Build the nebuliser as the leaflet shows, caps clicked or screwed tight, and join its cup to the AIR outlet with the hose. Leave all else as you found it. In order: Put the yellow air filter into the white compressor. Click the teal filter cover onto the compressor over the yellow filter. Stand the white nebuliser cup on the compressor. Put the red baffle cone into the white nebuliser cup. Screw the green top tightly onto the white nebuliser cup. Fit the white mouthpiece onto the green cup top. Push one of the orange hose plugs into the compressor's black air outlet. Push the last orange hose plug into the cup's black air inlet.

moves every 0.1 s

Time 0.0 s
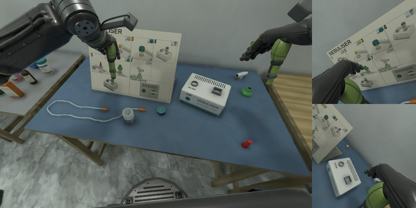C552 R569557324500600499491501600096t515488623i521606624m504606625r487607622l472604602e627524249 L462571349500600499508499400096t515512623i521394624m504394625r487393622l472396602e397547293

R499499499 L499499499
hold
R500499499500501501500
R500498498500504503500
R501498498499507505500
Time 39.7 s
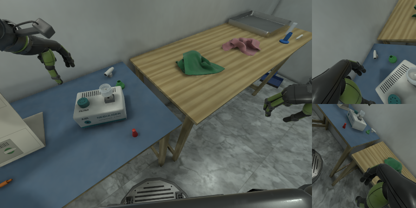C552 R596590307500600499415500552036t515522624i524572626m506572625r490540566l479539560e628529224 L419570339500600500506500400075t515499625i524408626m506408625r490459565l479461559e372553264

R444507507500486500500 L490498502l500500501
R444506507500486500500 Lr500501501
R444506506500485501500 L500500500
R444506504501485501500
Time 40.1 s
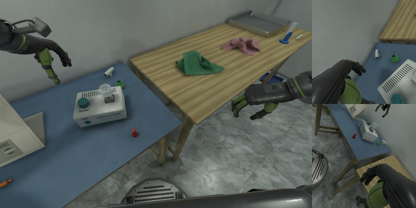C552 R575593309500600499406501535036t515522624i524572626m506572625r490540566l479539560e631538238 L418570339500600500506500400075t515499625i524408626m506408625r490460566l479461560e372553263

R444507503501486501500
R443507503500486500500
R443506502500486500500e485560560
R443506502500486501500e475552560
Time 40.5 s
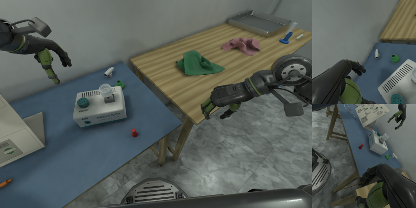C552 R548596310500600499401500511036t515522624i524572626m506572625r490540566l479539560e629561260 L418570339500600500506500400075t515499625i524408626m506408625r490460566l479461560e372553263

R443506500500485501500e468542558
R443506499500485500500
R443506498500485500500
R444506497500485500500
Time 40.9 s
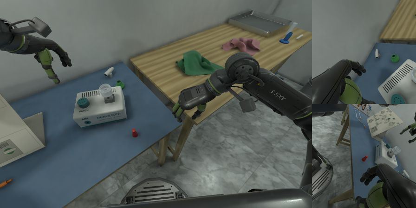C552 R524600310501600499401500489036t515522624i524572626m506572625r490540566l479539560e613577285 L418570339500600500506500400075t515499625i524408626m506408625r490460566l479461560e372553263

R444507496501485501500
R444506495501486501500
R444506494500486500500 L501499498500499500500
R445506493500486500500
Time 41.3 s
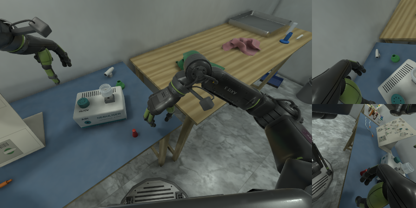C552 R500603308501600499405501468036t515522624i524572626m506572625r490540566l479539560e591583301 L418570339500600500507500400075t515499625i524408626m506408625r490460566l479461560e372553263

R446506492501485501500 L501499499500500500500
R448506491501486501500
R453505491500488501500
R472502494500492501500
